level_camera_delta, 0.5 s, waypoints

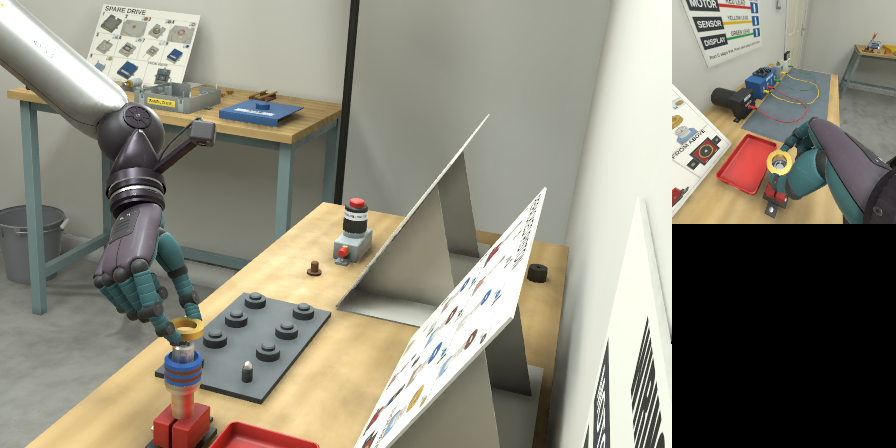R -134 386 725, 52 84 -16, -28 -1 -96, 22, tips 15 20 125, 16 69 125, 7 45 63, -10 43 56, -22 41 51. Base. Camera 536, 3 34 94, 100 -8 0

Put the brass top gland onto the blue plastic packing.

R499507499500500500485t502514497i502487497m500500500r500500500l500500500 B500500500
